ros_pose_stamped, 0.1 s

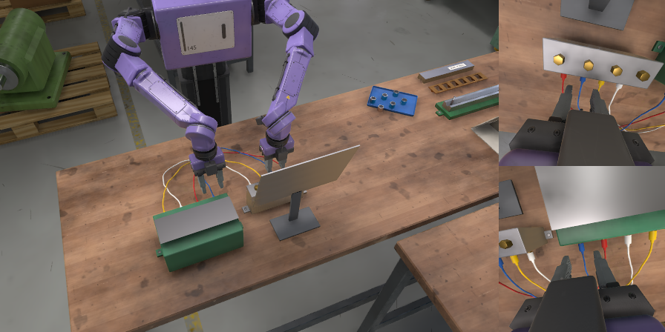R 656 -102 107, 18 2 -98, 12 -99 0, 44. L 630 108 106, -3 0 -100, 12 -99 0, 36. Base. Camera 1410 -174 1069, -63 16 -76, 25 97 -1
right_pose: {position: {x: 0.6565, y: -0.1022, z: 0.1070}, orientation: {x: -0.994, y: -0.061, z: -0.090, w: 0.006}}
right_gripper: {position: 0.0442}
left_pose: {position: {x: 0.6304, y: 0.1083, z: 0.1059}, orientation: {x: -0.998, y: -0.060, z: 0.017, w: 0.001}}
left_gripper: {position: 0.0360}
base: {forward: 0.0000, left: 0.0000, turn_left: 0.000}

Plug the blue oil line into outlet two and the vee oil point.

right_pose: {position: {x: 0.6315, y: -0.1057, z: 0.1768}, orientation: {x: -0.994, y: -0.061, z: -0.090, w: 0.006}}
left_pose: {position: {x: 0.6054, y: 0.1047, z: 0.1757}, orientation: {x: -0.998, y: -0.060, z: 0.018, w: 0.001}}
base: {forward: 0.0002, left: 0.0000, turn_left: 0.000}
